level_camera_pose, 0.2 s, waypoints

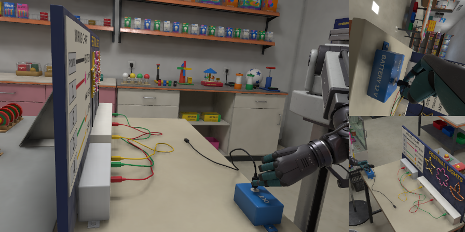R 227 284 588, -60 55 58, -68 3 -74, 0, tips 15 35 121, 16 59 122, 7 32 72, -8 29 65, -17 31 58. Base. Camera 363, 2 23 97, 100 -7 0
R557571397440555558432503426000t500500500i500500500m500500500r500500500l500500500 B500500500

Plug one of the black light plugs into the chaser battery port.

R557572397435550558432498426000t507535479i508464481m500500501r500500498l501500500
